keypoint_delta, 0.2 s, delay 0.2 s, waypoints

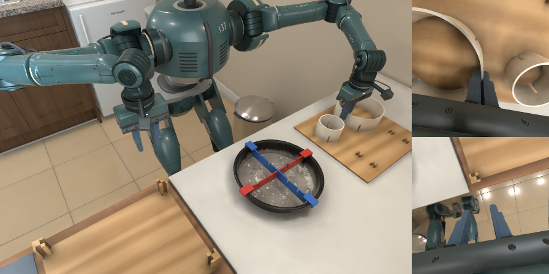R -140 496 484, 1 100 0, -86 1 -50, 34. L 484 615 738, 0 100 1, -87 1 -49, 2. Base. Camera 663, 0 70 71, 100 -1 0

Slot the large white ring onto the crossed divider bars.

R499500501502500498502500498 L499464500504501502496501498 B500500500
